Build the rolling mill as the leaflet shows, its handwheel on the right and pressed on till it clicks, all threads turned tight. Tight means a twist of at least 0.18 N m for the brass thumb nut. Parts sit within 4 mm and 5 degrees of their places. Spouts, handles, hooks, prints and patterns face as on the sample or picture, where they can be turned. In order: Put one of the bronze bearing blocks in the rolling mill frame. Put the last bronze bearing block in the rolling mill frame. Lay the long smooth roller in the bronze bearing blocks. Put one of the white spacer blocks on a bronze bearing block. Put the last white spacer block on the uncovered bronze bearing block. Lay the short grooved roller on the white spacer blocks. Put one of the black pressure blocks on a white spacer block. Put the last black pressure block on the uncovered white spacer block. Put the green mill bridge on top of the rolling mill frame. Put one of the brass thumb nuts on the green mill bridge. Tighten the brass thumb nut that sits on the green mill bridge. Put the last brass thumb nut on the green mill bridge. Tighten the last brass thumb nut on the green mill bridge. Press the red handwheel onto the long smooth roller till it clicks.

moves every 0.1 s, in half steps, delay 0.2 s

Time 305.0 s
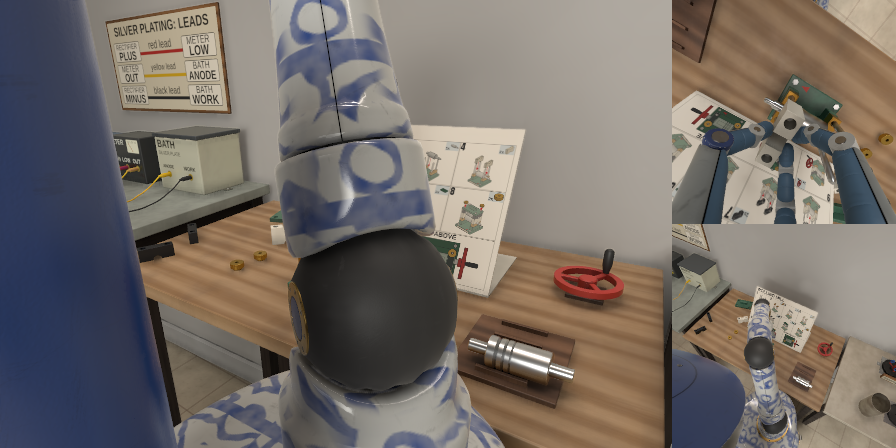C520 R505557428507600496418508556019t500478646i511510643m488510643e496465355

R500552498
R502534500
R502516498
hold
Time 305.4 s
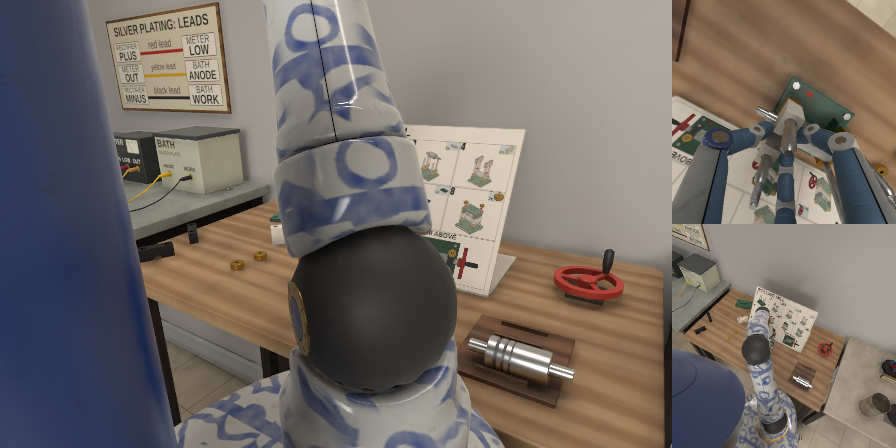C520 R505570428507600496418508556019t500478646i511510643m489510643e493468360

hold
R500498500
hold
Rt500506497i500496499m500496499
Rt500497500i509501502m491502502
Rt500492500i515505503m485505503
Rt500491501i516505503m485505503
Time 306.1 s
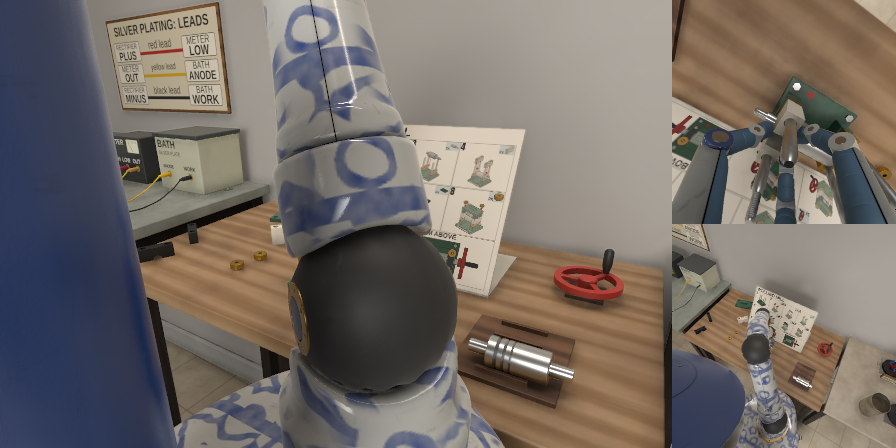C520 R505571428507600496418508556019t500478646i511510643m489510643e493468360

Ri512505502m489504502
Rt500498501i505502501m496502501
Ri501501500m499501500
Ri499500500
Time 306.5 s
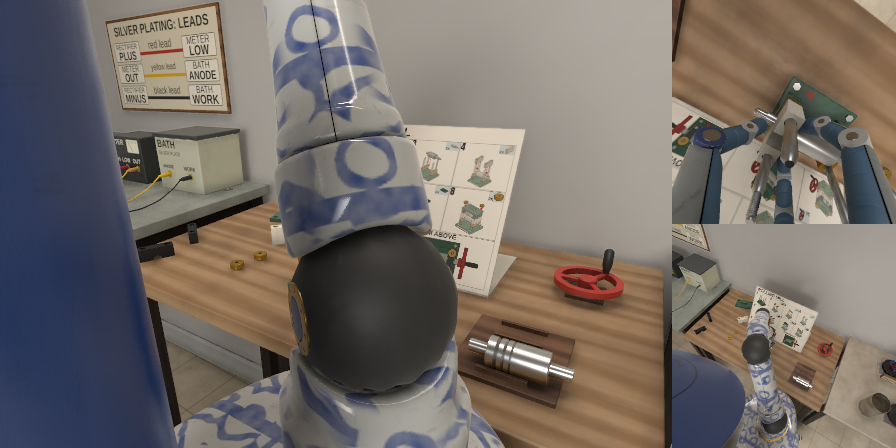C520 R505571428507600496418508556045t500469647i527515646m474515647e493468360

hold
Rt500500499
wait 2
R500484500t500497500i502501500m498501500
R500464500t500492500i507504500m493504500
R500436498500504500500
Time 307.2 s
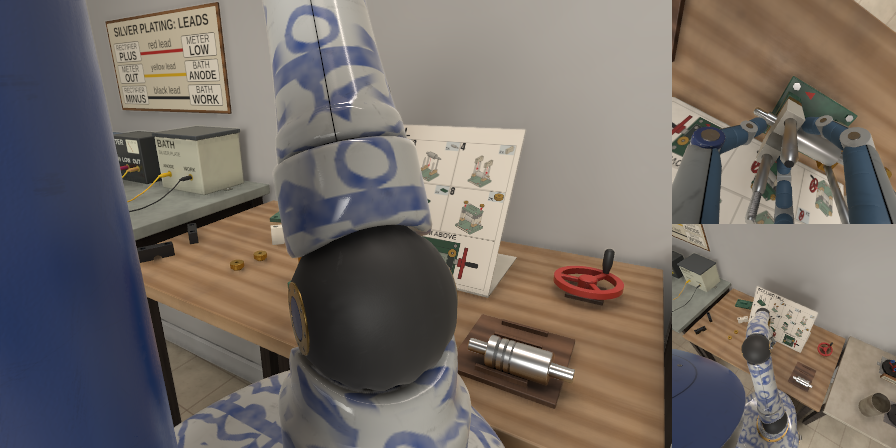C520 R505571428507600496418508556047t500469646i527516647m473516647e493468360

R504412496500508502500
R516398490502512502500
R530402481502516500500
R543426471500518500500
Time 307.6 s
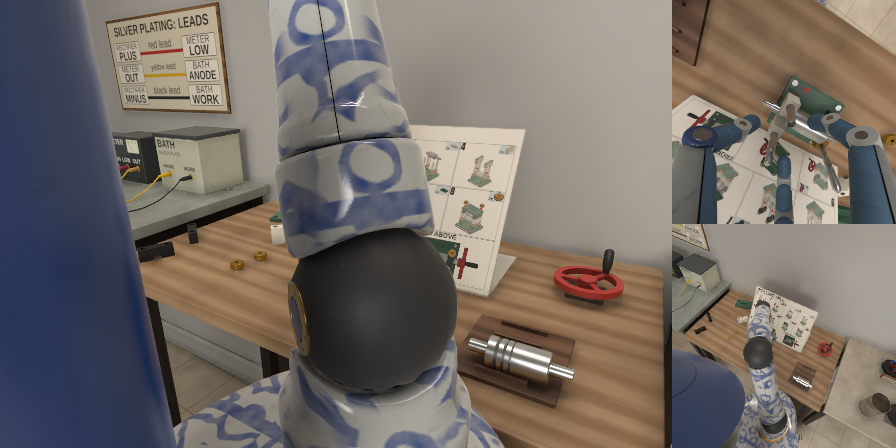C520 R506556427506600496420507559062t500461646i534519647m466519647e495465355

R551452465500516500500
R543478469500510500500
R528492481500506500500
R514498492
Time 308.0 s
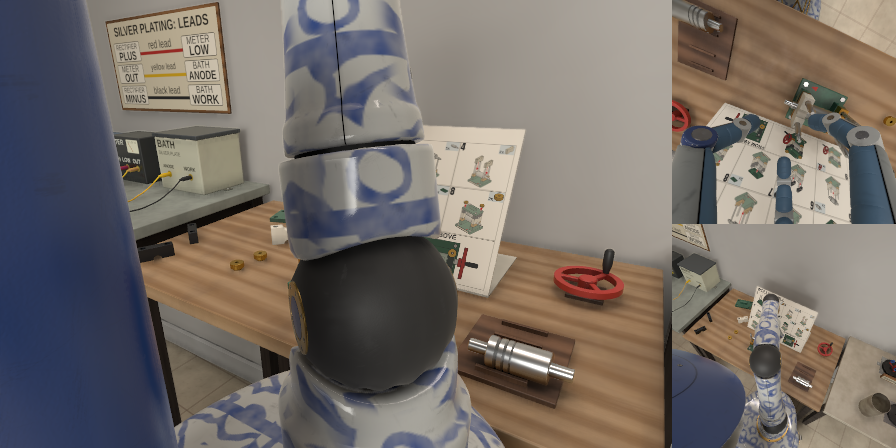C520 R515542421505600497427506568062t500461646i534520647m466520647e500460346

hold
hold
hold
hold
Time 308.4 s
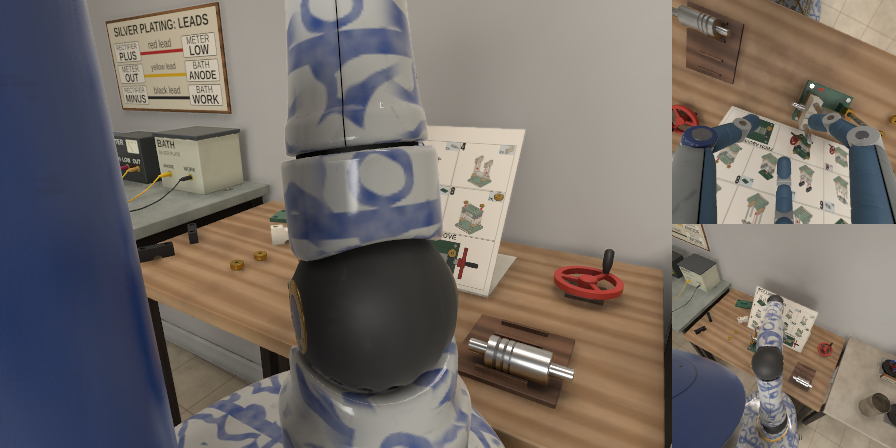C520 R518541419505600497428506570062t500461646i534520647m466520647e501459343

B500502500
B500506500
B500511500
B500516500
B500521500
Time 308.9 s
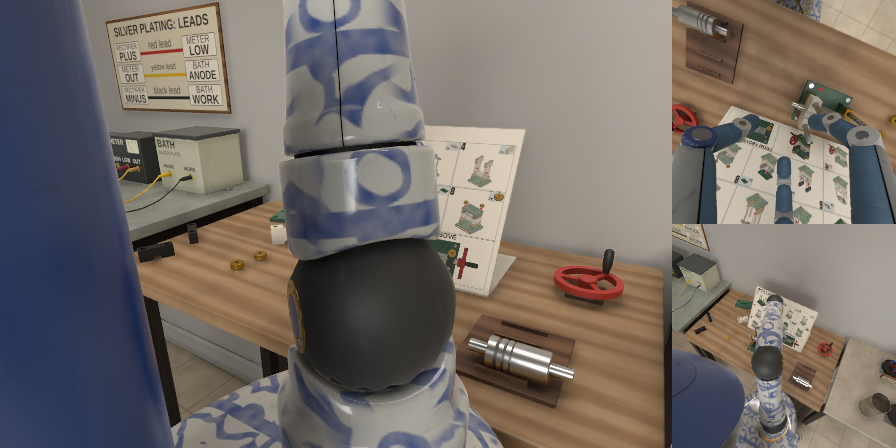C520 R517541420505600497428506569062t500461646i534520647m466520647e500459344

B500525500
B500529500
B500532500
B500536500
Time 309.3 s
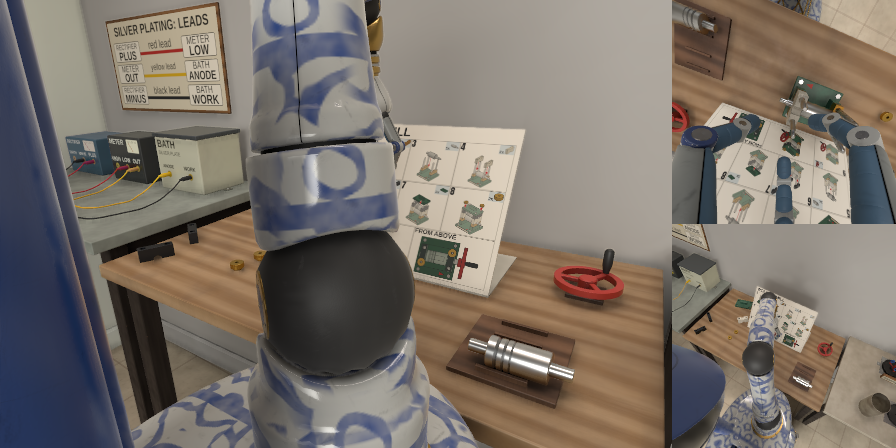C520 R510541424505600497428506569062t500461646i534520647m466520647e494459349

B500539500
B501543500
B501546500
B500548500
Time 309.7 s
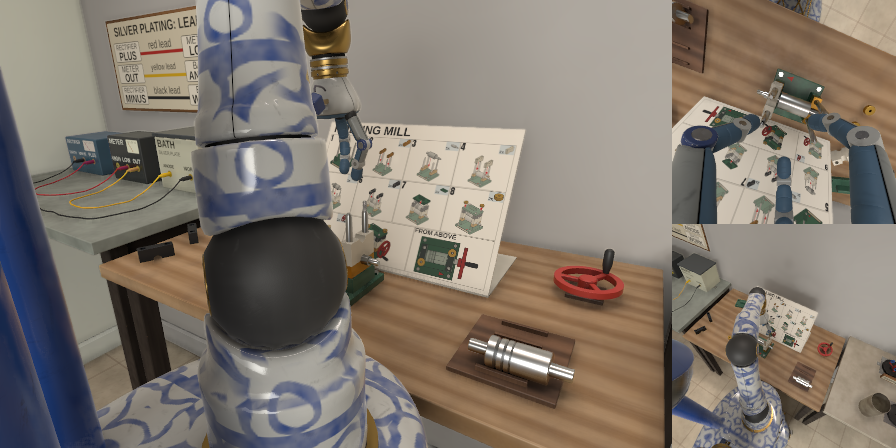C520 R498541433505600497428506569062t500461646i534520647m466520647e481459357

B500550500
B500551500
B500553500
B500552500
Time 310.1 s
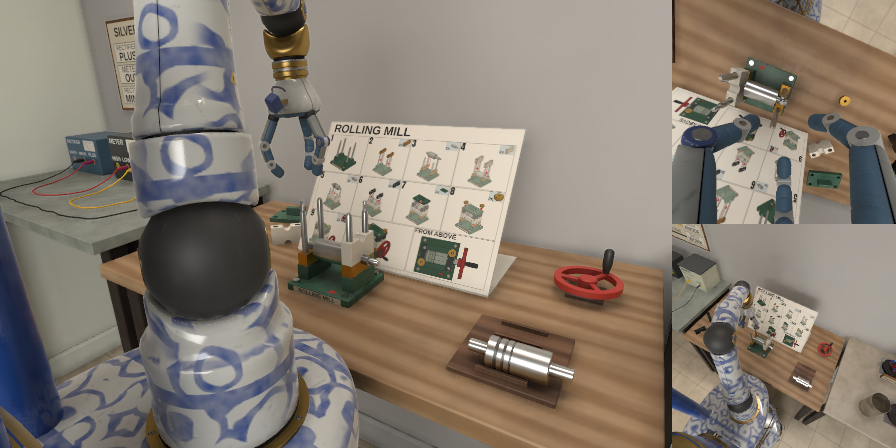C520 R481541444505600497428506569062t500461646i534520647m466520647e465459368

B500554500
B500554500
B501554500
B501552500
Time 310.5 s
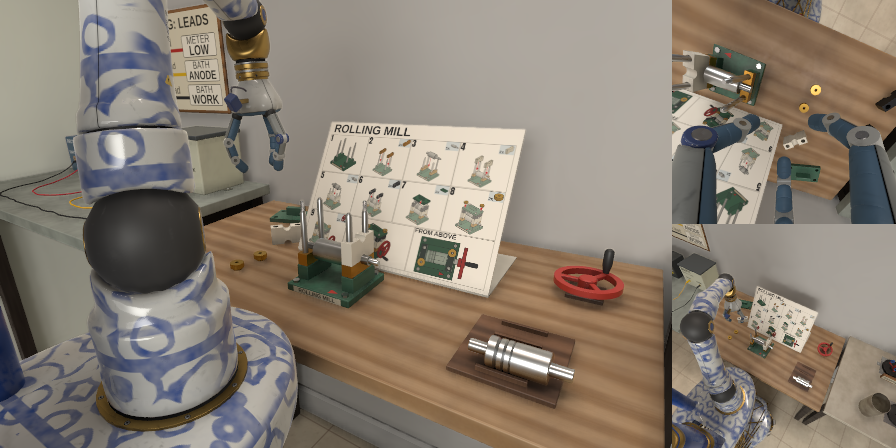C520 R462541457505600497428506569062t500461646i534520647m466520647e446459381

B500552500
B500550500
B500549500
B500546500
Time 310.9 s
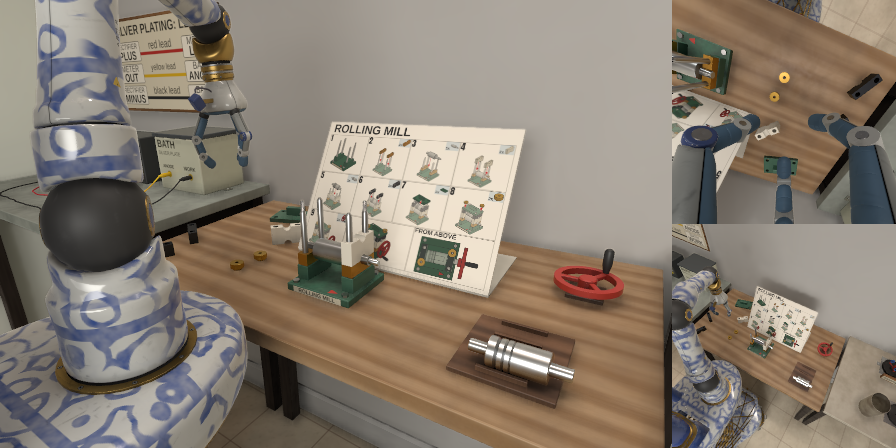C520 R443541470505600497428506569062t500461646i534520647m466520647e427459394

B500543500
B500539500
B500537500
B500533500
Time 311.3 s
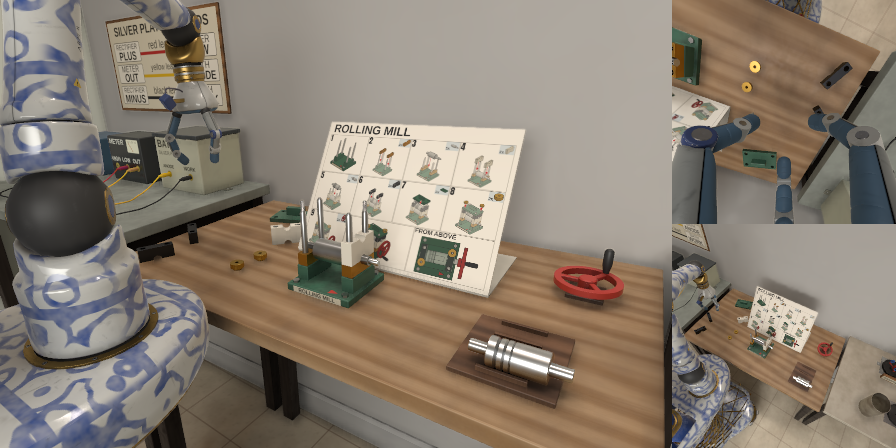C520 R427541481505600497428506569062t500461646i534520647m466520647e411459405

B501529500
B501525500
B500521500
B500516500
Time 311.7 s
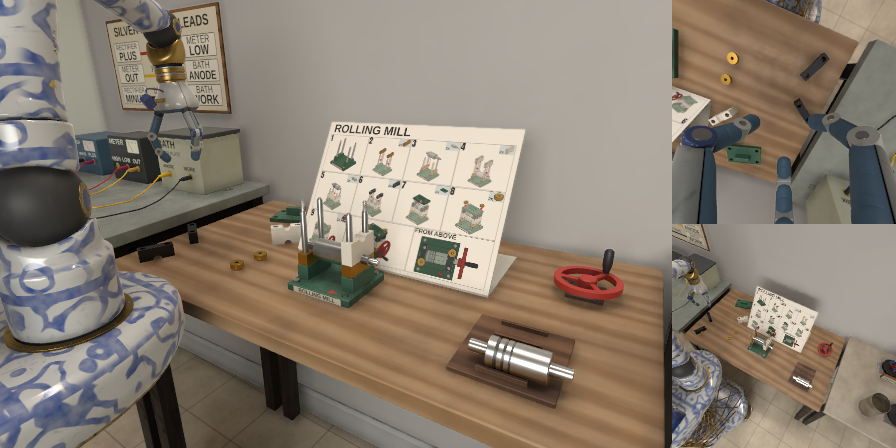C520 R415541489505600497428506569062t500461646i534520647m466520647e399459413

B500512500
B500507500
hold
hold
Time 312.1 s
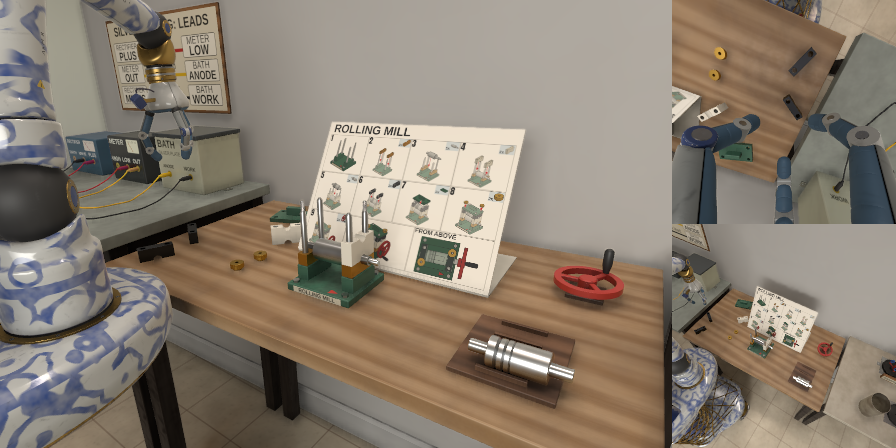C520 R409541493505600497428506569062t500461646i534520647m466520647e393459417

hold
hold
hold
hold
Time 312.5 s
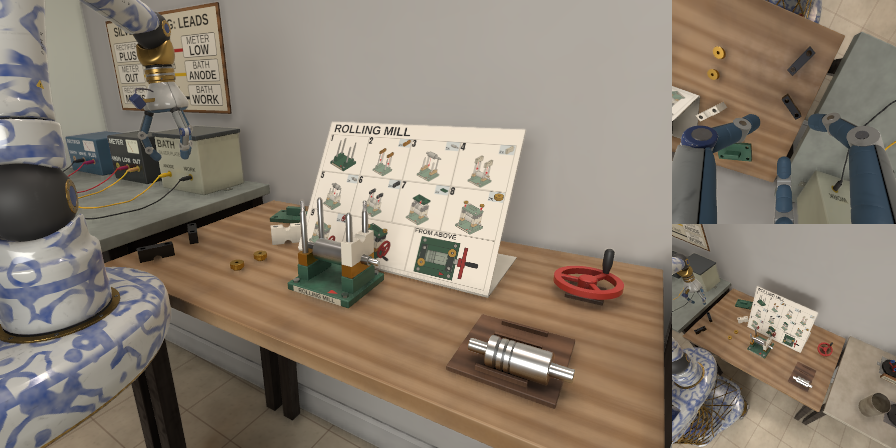C520 R409541493505600497428506569062t500461646i534520647m466520647e392459418

R512508500500504500500
R528516497500508500500
R554530495502516502500
R574544495502522502500
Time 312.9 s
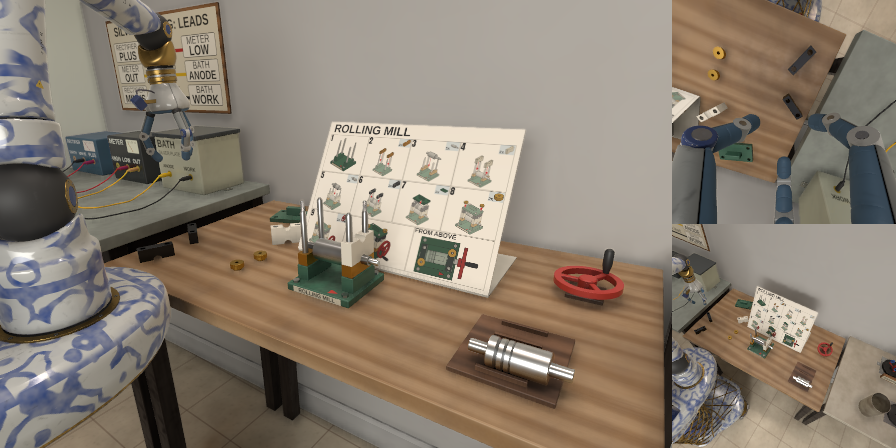C520 R410542493505600497430506571062t500461646i534520647m466520647e392459418

R588552494502524502500
R592554494504526500500
R594554492504528500500
R594554494502528500500
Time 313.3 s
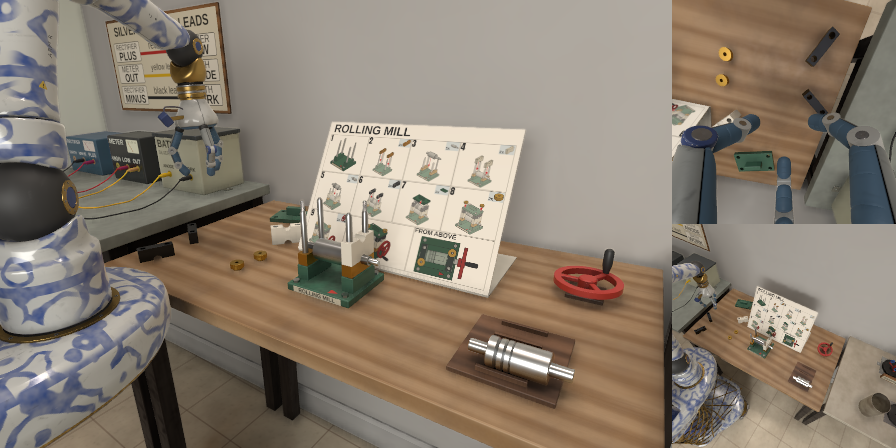C520 R426552493503600497441504581063t500461646i534520647m466520647e395461422

R592554496502526500500
R594554494504526500500
R594554492504526502500
R590554492502526502500e541538547
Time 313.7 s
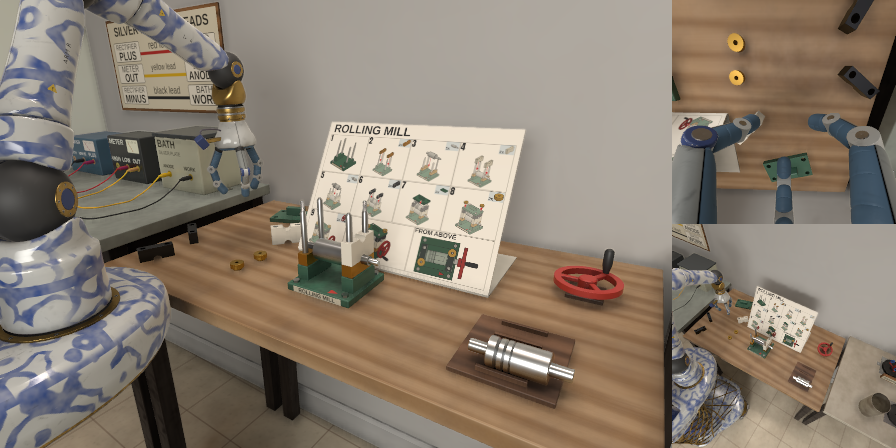C520 R446564492502600498459503591063t500461646i534520647m466520647e401465432

R578550494502524500500e535538543
R562544497502520500500
R540534497502514500500
R518526498502508500500
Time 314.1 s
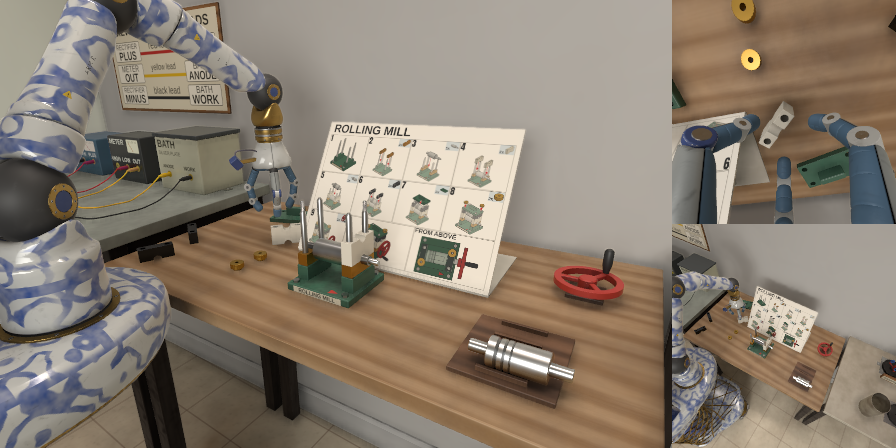C520 R464575491500600499476501597063t500461646i534520647m466520647e410473441

hold
R500504500
R498500500
hold
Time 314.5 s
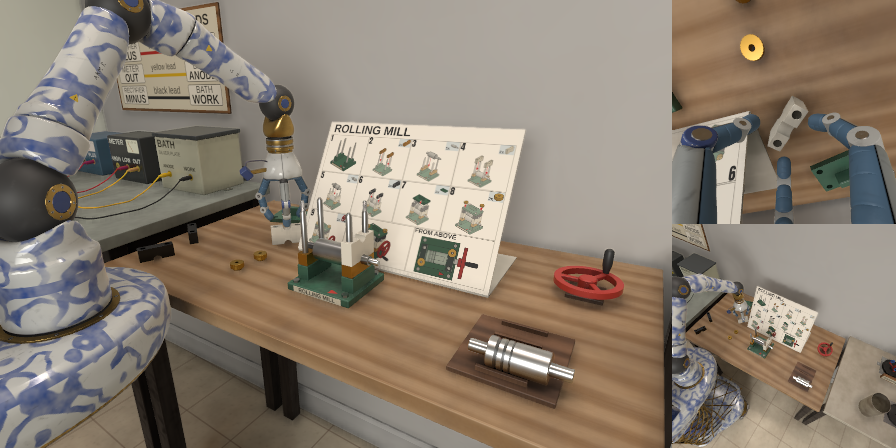C520 R468580490500600500481500598063t500461646i534520647m466520647e414477444

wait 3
R498506506
R498516510500502500500
R498530512
R498536508
